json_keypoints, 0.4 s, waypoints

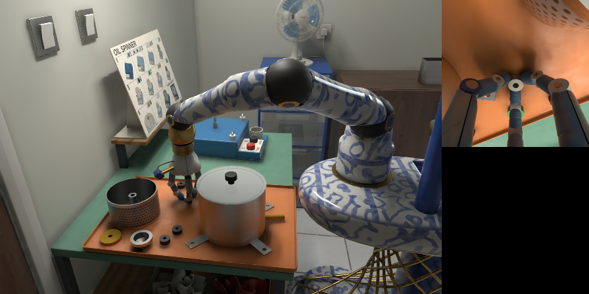R 548 87 20, 0 0 -100, 43 -90 0, 19, tips 0 -17 147, 16 9 147, -15 9 147. Base. Camera 280 899 594, 18 -88 -44, -98 -18 -4
{"arm": {"points": [548.2, 87.4, 140.0, 539.6, 105.0, 20.0, 556.5, 69.6, 20.1], "thumb": [0.0, -17.2, 146.8], "index": [16.1, 9.0, 146.8], "middle": [-14.9, 8.6, 147.1]}, "base": [0.0, 0.0, 0.000]}

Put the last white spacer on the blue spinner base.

{"arm": {"points": [548.2, 87.1, 140.5, 543.6, 96.7, 20.5, 552.8, 77.4, 20.5], "thumb": [0.0, -8.3, 142.5], "index": [4.5, 2.4, 141.0], "middle": [-3.1, 1.7, 140.3]}, "base": [0.1, 0.0, 0.000]}
